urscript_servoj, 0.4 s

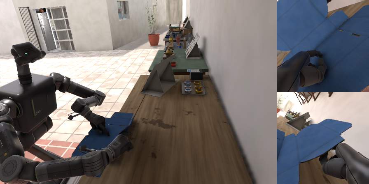R joints 73 36 -48 58 125 -59 -66, 673 -169 82, 19 58 -79, 37 70 60, 0, tips 33 78 94, 29 111 121, 6 40 64, -10 37 58, -22 37 55. L joints 59 27 -71 130 11 -94 68, 445 22 -9, 21 -6 -98, -96 20 -22, 0, tips 33 -78 94, 30 -117 118, 5 -40 64, -10 -38 59, -22 -38 54. Torso joints 169. Base. Camera 910 -784 664, -22 88 -42, 97 21 -8
servoj([1.2708, 0.6315, -0.8346, 1.0199, 2.1751, -1.0364, -1.1527]) # right
rq_move(255) # right
set_thumb([0.033, 0.078, 0.094]) # right
set_index([0.029, 0.111, 0.121]) # right
set_middle([0.006, 0.040, 0.064]) # right
set_ring([-0.010, 0.037, 0.058]) # right
set_little([-0.022, 0.037, 0.055]) # right
servoj([1.0275, 0.4786, -1.2357, 2.2655, 0.1879, -1.6405, 1.1875]) # left
rq_move(255) # left
set_thumb([0.033, -0.078, 0.094]) # left
set_index([0.030, -0.117, 0.118]) # left
set_middle([0.005, -0.040, 0.064]) # left
set_ring([-0.010, -0.038, 0.059]) # left
set_little([-0.022, -0.038, 0.054]) # left
set_torso([0.169])
set_base([0.000, 0.000, 0.0000])

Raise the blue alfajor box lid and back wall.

servoj([1.4221, 0.6536, -0.9417, 1.0421, 2.1345, -1.3094, -1.0794]) # right
set_thumb([0.033, 0.078, 0.095]) # right
set_index([0.030, 0.111, 0.121]) # right
set_middle([0.006, 0.040, 0.065]) # right
servoj([1.0308, 0.4709, -1.2350, 2.2401, 0.2468, -1.6495, 1.1651]) # left
set_index([0.029, -0.086, 0.126]) # left
set_little([-0.022, -0.037, 0.055]) # left
set_base([0.000, 0.000, -0.0002])
